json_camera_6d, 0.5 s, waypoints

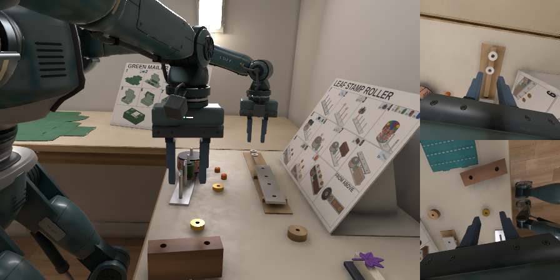R -38 61 515, -3 96 28, -99 0 -11, 40. L 144 -5 949, -3 96 28, 100 5 -6, 30. Base. Camera 328, 3 -96 -28
{"right": {"position": [-0.038, 0.061, 0.515], "rotation": [0.101, 0.285, -0.953, -0.994, 0.000, -0.105], "gripper": 0.040}, "left": {"position": [0.144, -0.005, 0.949], "rotation": [0.069, -0.274, 0.959, 0.997, 0.048, -0.058], "gripper": 0.030}, "base": [0.000, 0.000, 0.000]}

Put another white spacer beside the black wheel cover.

{"right": {"position": [-0.032, 0.087, 0.404], "rotation": [0.101, 0.283, -0.954, -0.994, -0.008, -0.107], "gripper": 0.040}, "left": {"position": [0.144, 0.000, 0.950], "rotation": [0.069, -0.267, 0.961, 0.997, 0.043, -0.059], "gripper": 0.030}, "base": [0.000, 0.000, 0.000]}
